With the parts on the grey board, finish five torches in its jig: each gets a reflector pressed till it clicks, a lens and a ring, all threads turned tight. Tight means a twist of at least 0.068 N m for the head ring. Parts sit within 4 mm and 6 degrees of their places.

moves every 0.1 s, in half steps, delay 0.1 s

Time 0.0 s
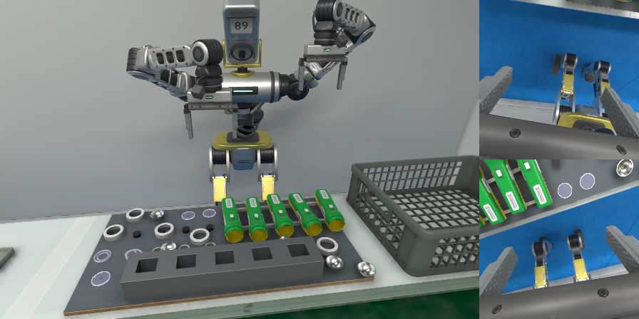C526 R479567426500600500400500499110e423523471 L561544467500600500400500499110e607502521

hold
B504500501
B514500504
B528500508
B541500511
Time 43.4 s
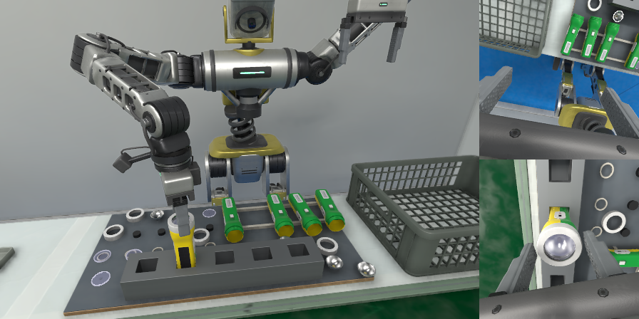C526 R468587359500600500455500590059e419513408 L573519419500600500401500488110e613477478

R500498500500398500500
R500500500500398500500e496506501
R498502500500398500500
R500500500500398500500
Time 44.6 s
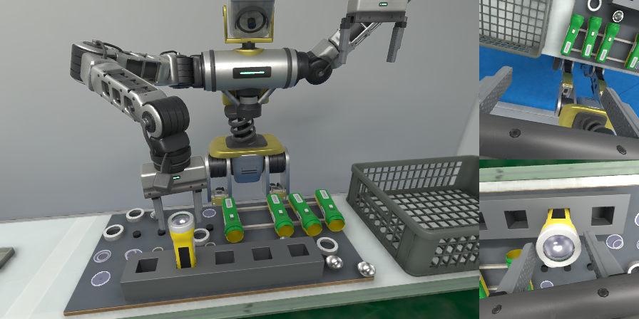C526 R468586359500600500402500479059e418516408 L573519419500600500401500488110e613477478

R500500500500600500500
R500500500500598500500
R500500500500598500500e504490501
R500500500500600500500
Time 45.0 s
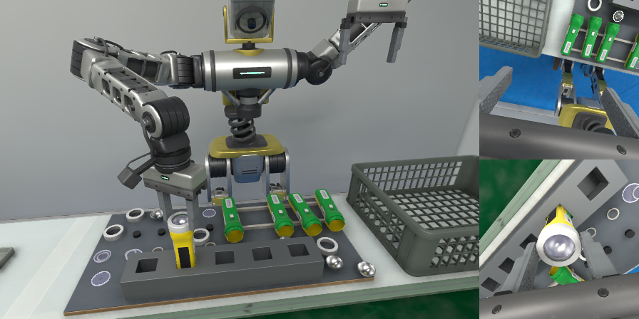C526 R468587359500600500414500552051e419514408 L573519419500600500401500488110e613477478

R500500500500600500500
R500500500500598500500e504488501
R500500500500598500500
R502500500500600500500
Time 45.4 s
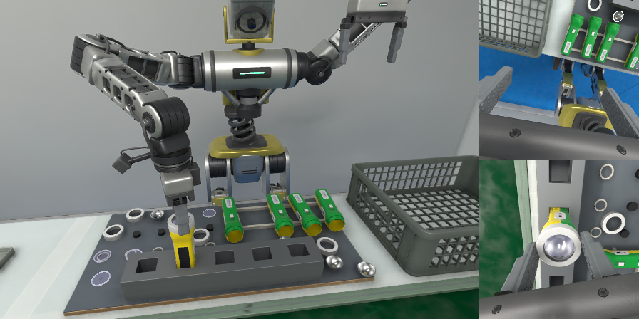C526 R468587359500600500472500596051e420512408 L573519419500600500401500488110e613477478

R502500500500592500500e506488501
R500500500500560500497
R498500500500524500500
hold
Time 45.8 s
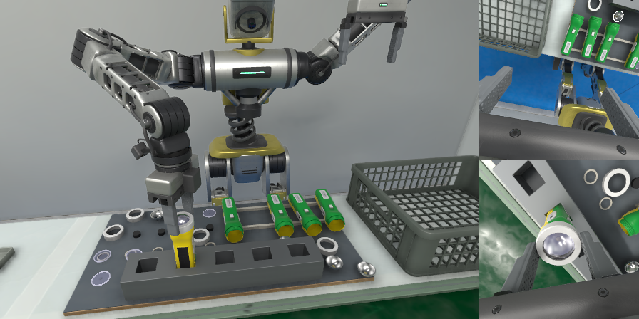C526 R468587359500600500531500595052e421510409 L573519419500600500401500488110e613477478

hold
hold
hold
R498500501500504500508
hold
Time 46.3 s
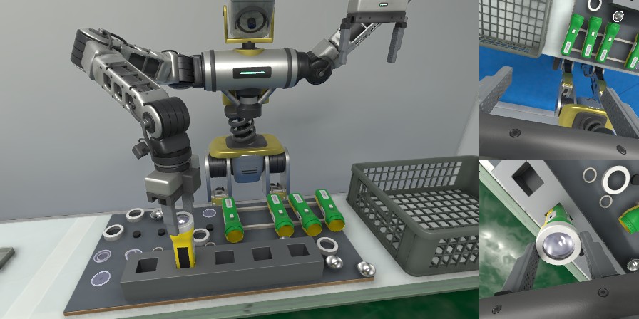C526 R468587358500600500532500595051e421510409 L573519419500600500401500488110e613477478

hold
hold
hold
hold
R500476500500498500500
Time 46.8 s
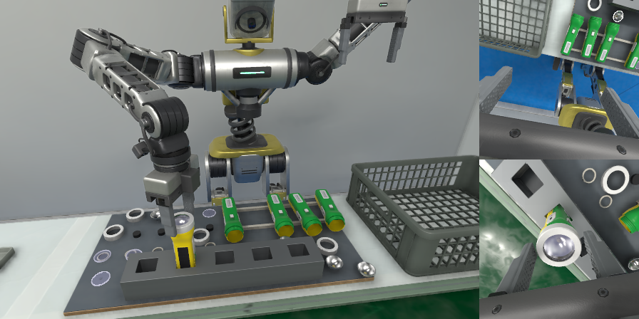C526 R468587359500600500534500594059e420510409 L573519419500600500401500488110e613477478

R500454502504490501500
R500452510512464501500
R499464520520436501491
R498470524524422495500e514500493
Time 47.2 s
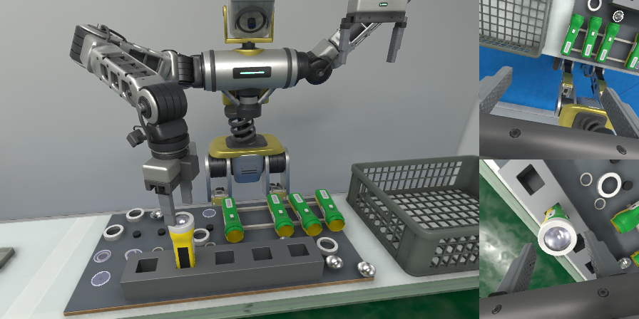C526 R468579360500600504522496597059e420508409 L573519419500600500401500488110e613477478

R498474524527418492500
R503484531527418490500
R509500541528418486500
R519520552527422482500
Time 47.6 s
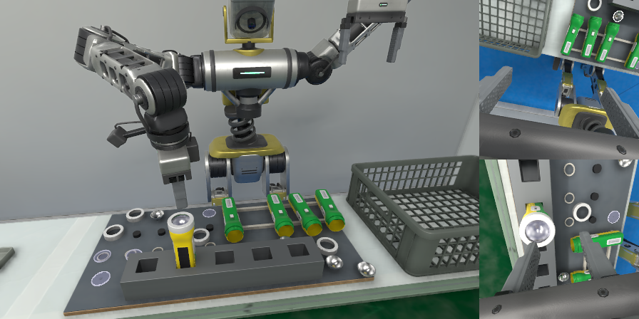C526 R468574366497597522463478590050e423509408 L573519419500600500401500488110e613477478

R529542562525428479500e509526490
R538562573523434479500
R545576578523440479500
R547582581524442475500
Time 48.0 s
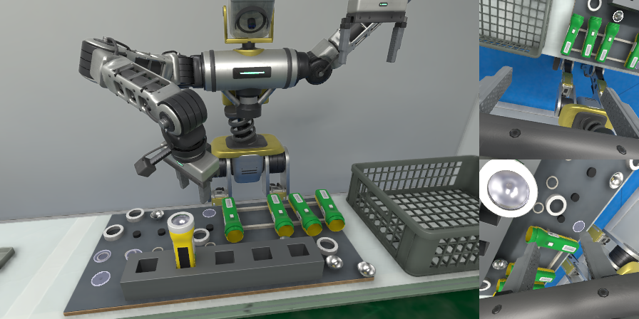C526 R474582379494592538418474552050e425516405 L573519419500600500401500488110e613477478

R547584581525444473500
R547582581523446472500
R546578576521450472500e531560491
R537562562518460475500e528546494
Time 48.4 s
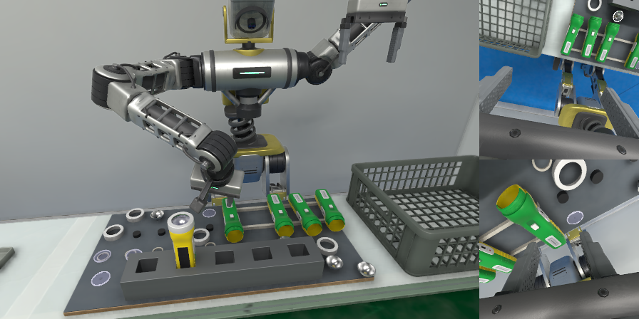C526 R484600397492585551401486508050e430529402 L573519419500600500401500488110e613477478

R525542543514474483500
R511522521506486491500
hold
hold
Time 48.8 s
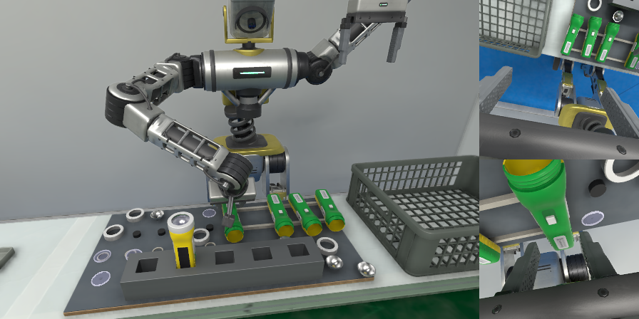C526 R490610407491581558401500485050e435537401 L573519419500600500401500488110e613477478

R500498498
hold
hold
R500526500
R500550498
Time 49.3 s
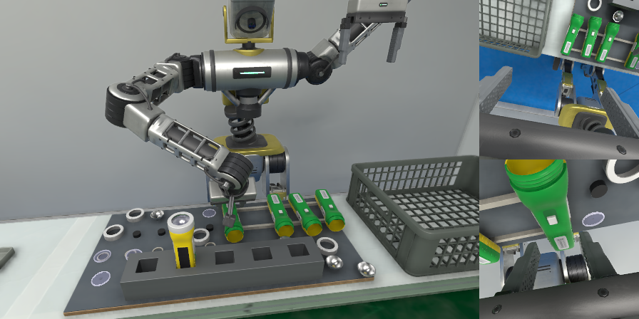C526 R490611406491581558401500485050e435537401 L573519419500600500401500488110e613477478

R500558500
R500552500
R500532500
R500512500500500500500
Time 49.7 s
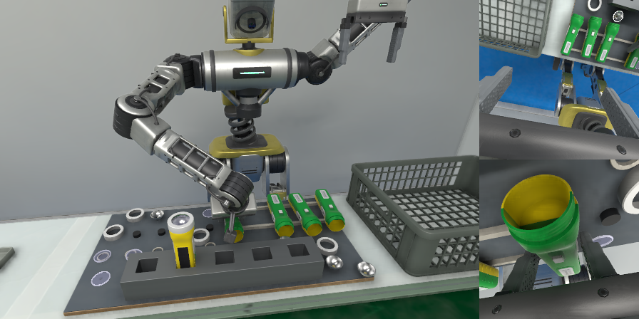C526 R490623406491581558401500485050e437544402 L573519419500600500401500488110e613477478

hold
hold
R500498500500500500483
hold
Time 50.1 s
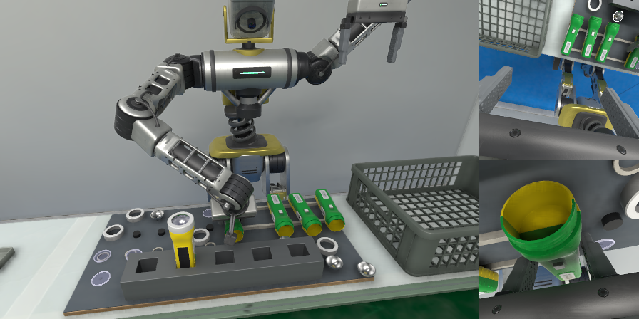C526 R490623406491581558401500485050e438545402 L573519419500600500401500488110e613477478

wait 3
R500500500500500500494
hold
hold
R500474498
R499448494494500499500e487460495
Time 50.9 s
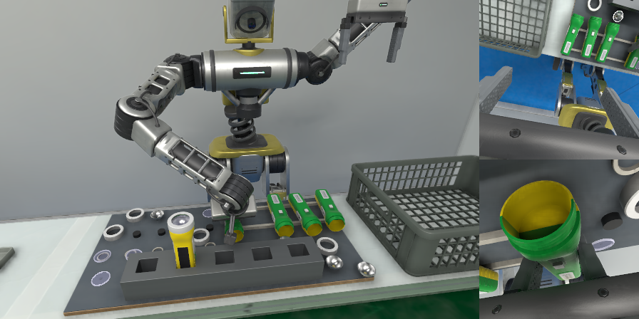C526 R490623406491581558401500485038e438545402 L573519419500600500401500488110e613477478

R498444475476500496500
R496454454458500494500
R497458442450502494500
R496462439448502494500
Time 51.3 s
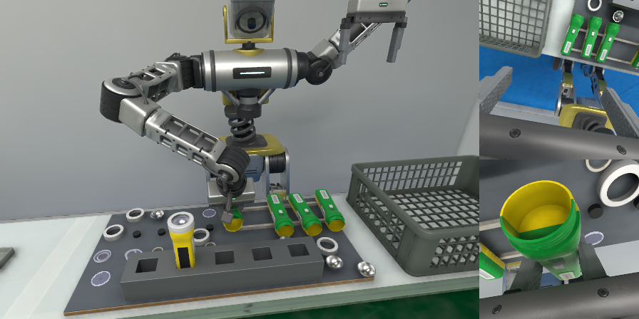C526 R490611399493592539401499485038e432534402 L573519419500600500401500488110e613477478

R496462439446500494500
R498460440446500494500
R498458438447502492500e476454513
R496458437447502492500
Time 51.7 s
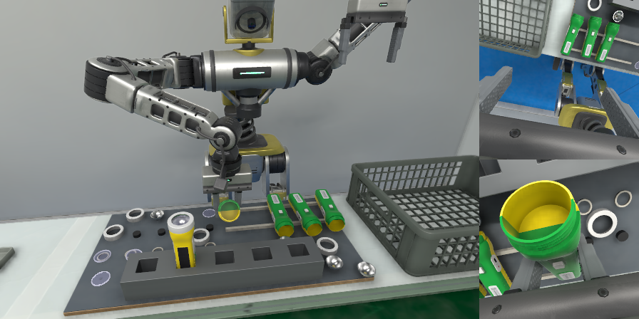C526 R489603386498600499401498486038e425524404 L573519419500600500401500488110e613477478

R496456439446500494500
R497456442446500494500
R498458440447500492500
R498466440447502492500
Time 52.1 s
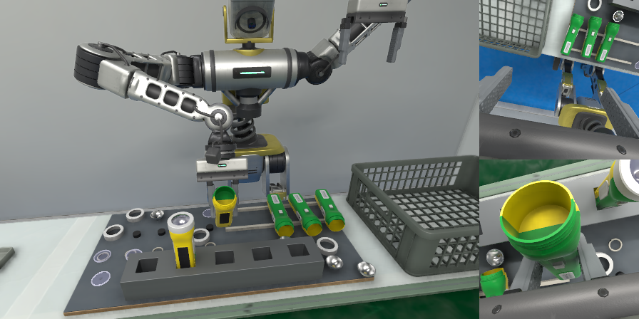C526 R488594373504591459401498488038e421517407 L573519419500600500401500488110e613477478

R499482442445502491500e496514499
R503496445446500494500e506528493
R504504456456500494500e508536492
R503510468468500495500e506534493
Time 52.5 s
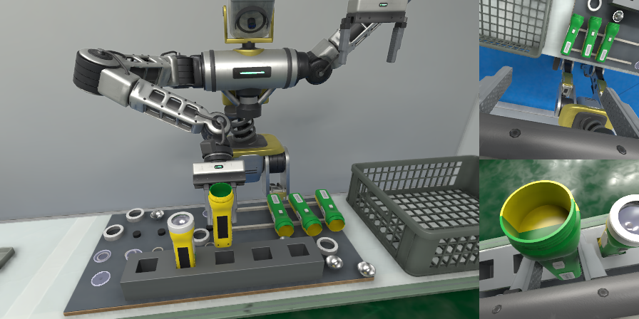C526 R488591361508568427401499489038e419520407 L573519419500600500401500488110e613477478

R502506482482500498500
hold
hold
hold
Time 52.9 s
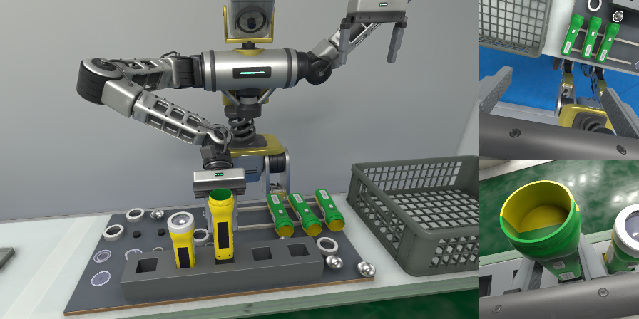C526 R489592357509559420401500489038e421525406 L573519419500600500401500488110e613477478

hold
R500500500498500500500
R500504500
R500512502
R500518500
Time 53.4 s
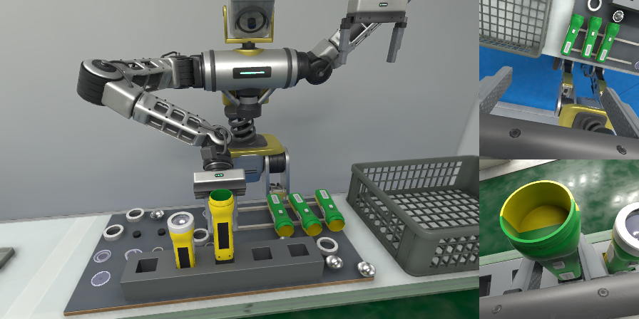C526 R489592357509559419401500489038e421525406 L573519419500600500401500488110e613477478

R500520500
R500514500
hold
hold
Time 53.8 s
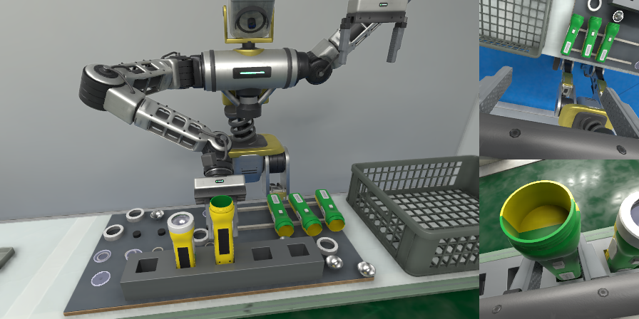C526 R489596357509559419401500489038e421528405 L573519419500600500401500488110e613477478

hold
R500520502
R500538500e511522496
R500546500e514524495
R500540500
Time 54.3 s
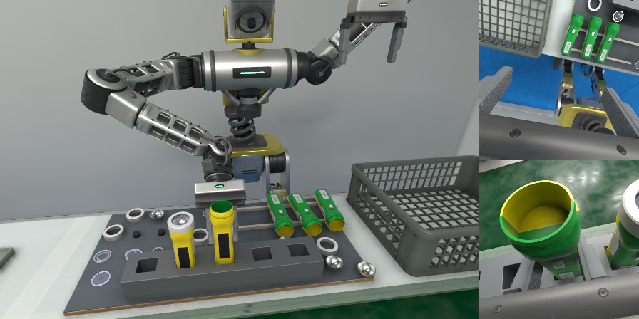C526 R489600357509559419401500489038e422530405 L573519419500600500401500488110e613477478

R500524502
R500508500500500500513
hold
hold
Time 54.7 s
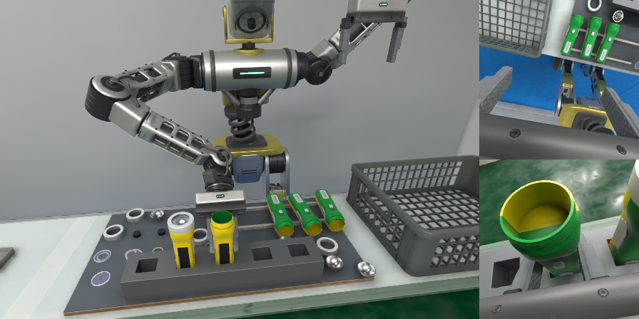C526 R489606357509558419401500489040e424534404 L573519419500600500401500488110e613477478

hold
hold
hold
R499488522
R495476546502500500500
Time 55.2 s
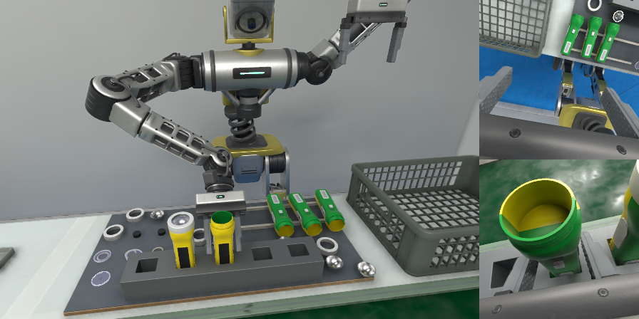C526 R489606358509559419401500489051e424534404 L573519419500600500401500488110e613477478

R491468564508500500500e482474506
R494468570516500502500
R515486561530500505500
R542510547544500506496
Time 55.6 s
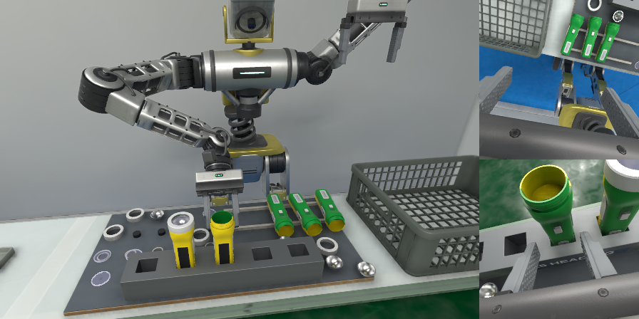C526 R488599372508566425401500489051e420529406 L573519419500600500401500488110e613477478

R567528530550500506500e563484478
R581536521552500506500
R586538518552500506500
R586538518552500506500
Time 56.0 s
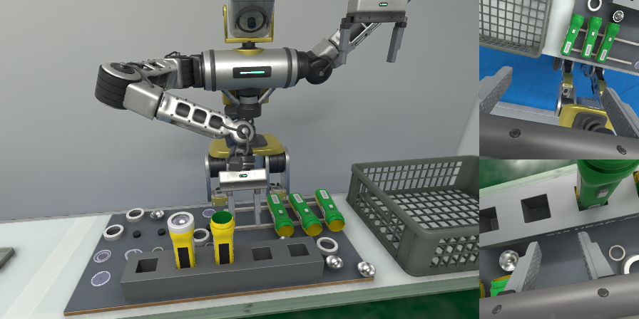C526 R503605378505589454401500489047e432527402 L573519419500600500401500488110e613476478

R586538518552500506500
R582534519550500506500
R566528515540500503500
R547520511528500502500
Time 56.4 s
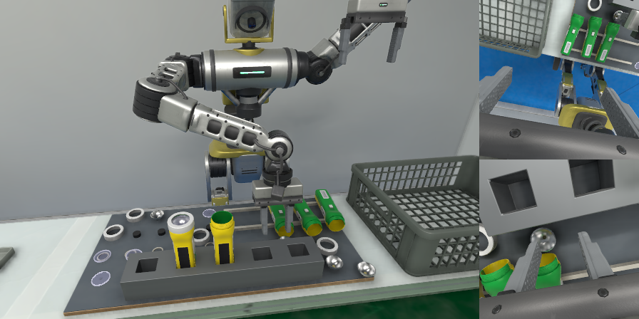C526 R521613382501600490401500489047e451534399 L573519419500600500401500488110e613477478

R523510505514500501500
R508502502
hold
R498500500500500500500
hold
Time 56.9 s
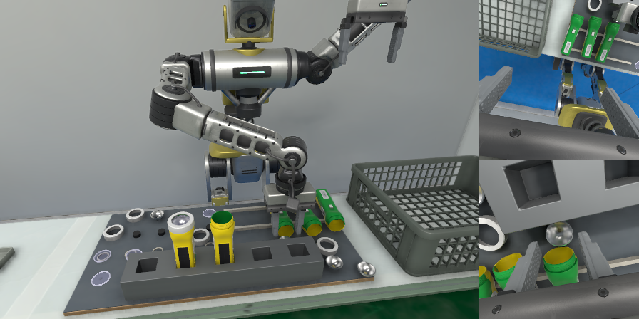C526 R526615383500600500401500489047e459539400 L573519419500600500401500488110e613477478

hold
R500514500
R500530500
R500536500e505514503
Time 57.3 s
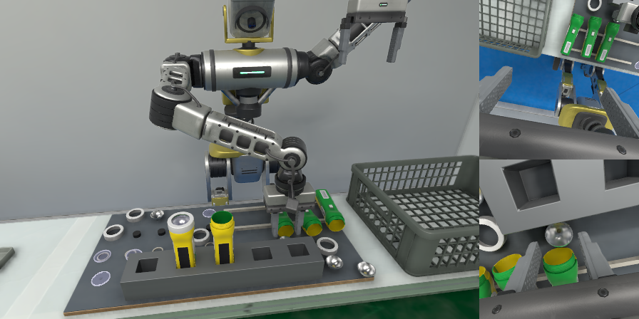C526 R526616383500600500401500489047e459539400 L573519419500600500401500488110e613477478

R500532498e505512503
R500518498e501508502
R500506500e498502501
Re500498500
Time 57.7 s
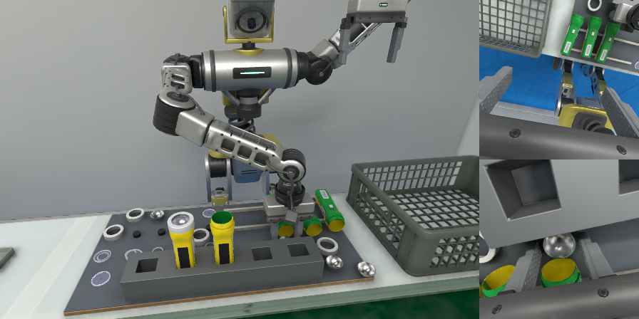C526 R526623383500600500401500489047e461542401 L573519419500600500401500488110e613477478

hold
hold
R500498500500500500489
hold
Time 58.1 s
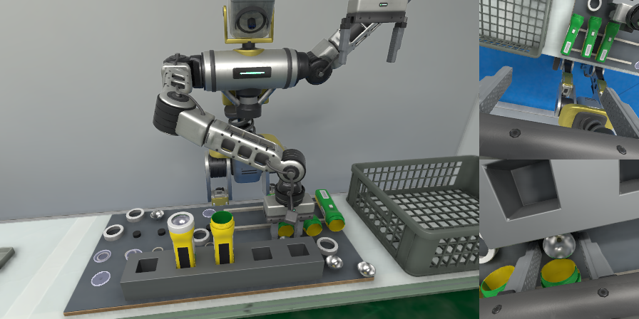C526 R526623383500600500401500489047e461542401 L573519419500600500401500488110e613477478

hold
hold
R498472500
R494440501
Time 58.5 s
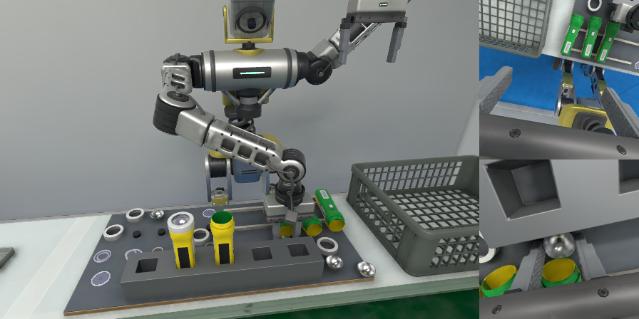C526 R526622383500600500401500489038e461542401 L573519419500600500401500488110e613477478

R484408500
R475386502e459434492
R471376501e460428497
R469378499e463432502
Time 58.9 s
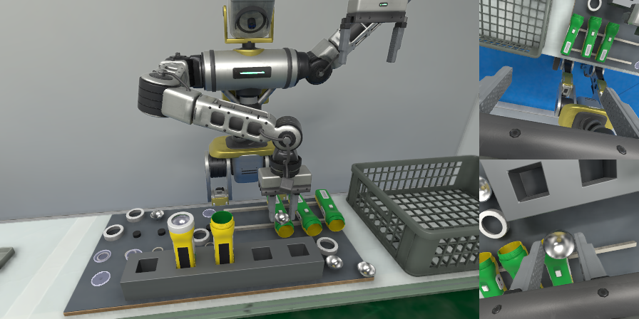C526 R521600383500600499401500489038e454531399 L573519419500600500401500488110e613477478

R463392491e460444505
R452410478e453458508
R435442460e449472509
R422472445
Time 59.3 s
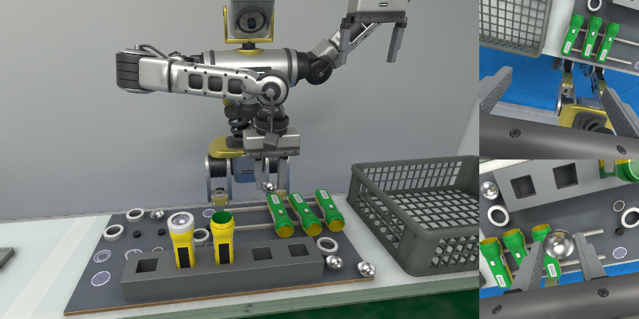C526 R512578380500600499401500489038e445519400 L573519419500600500401500488110e613477478

R414498431
R411514426
R424518437
R447514455
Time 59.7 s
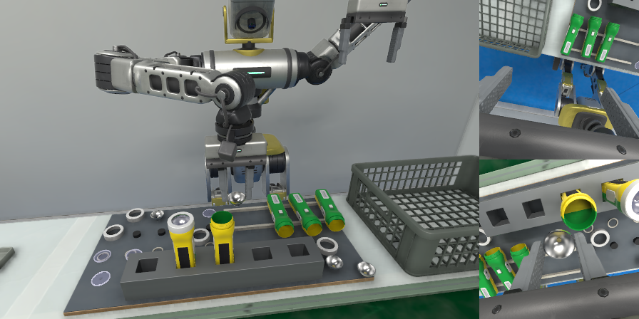C526 R493578365500600500401500489038e433519402 L573519419500600500401500488110e613477478

R472508477
R492502492
hold
hold
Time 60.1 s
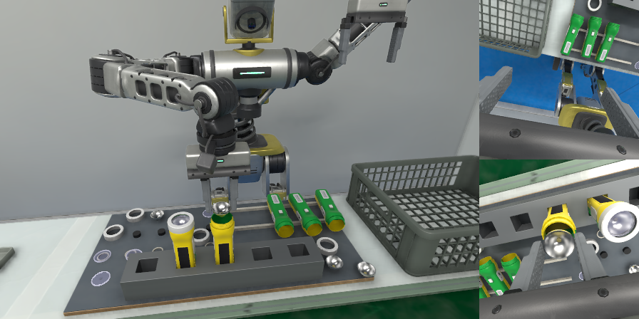C526 R488580361500600500401500489038e430521403 L573519419500600500401500488110e613477478

hold
hold
R500510500
R500520500e500502500
R500526502
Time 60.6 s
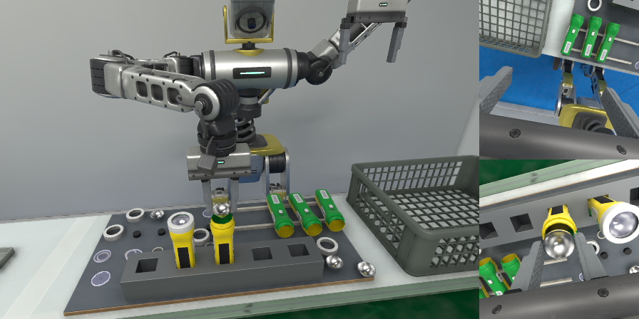C526 R488581361500600500401500489038e430521403 L573519419500600500401500488110e613477478

R500522502
R500514500
R500506500500500500504
hold
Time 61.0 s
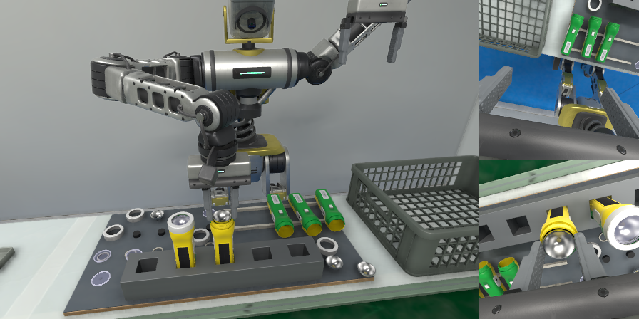C526 R488585361500600500401500489041e430523403 L573519419500600500401500488110e613477478

R500500500
R500496500
R500492500
hold
hold
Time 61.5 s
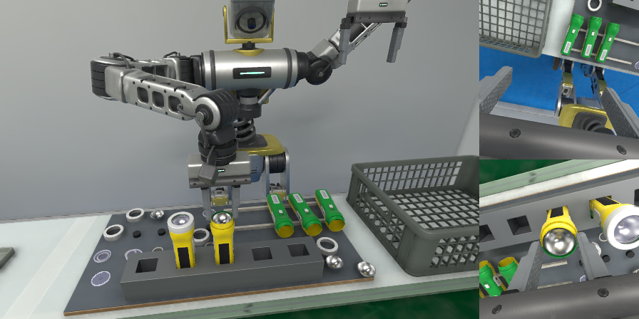C526 R488584361500600500401500489042e430522403 L573519419500600500401500488110e613477478

hold
R500500500500500500465
hold
hold
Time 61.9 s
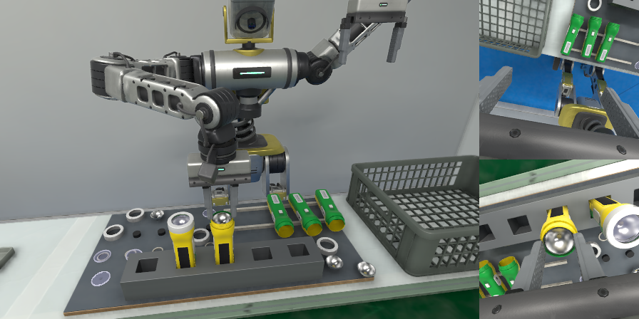C526 R488584361500600500401500489020e430522403 L573519419500600500401500488110e613477478

hold
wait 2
R500508500
R500520500
R500528500
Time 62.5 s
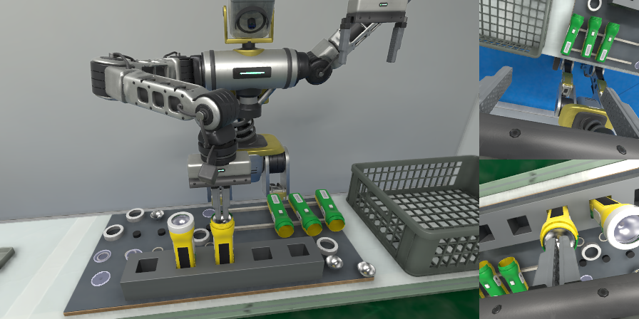C526 R488585361500600500401500489003e430523403 L573519419500600500401500488110e613477478

R500528500
R500526500
hold
R500518500
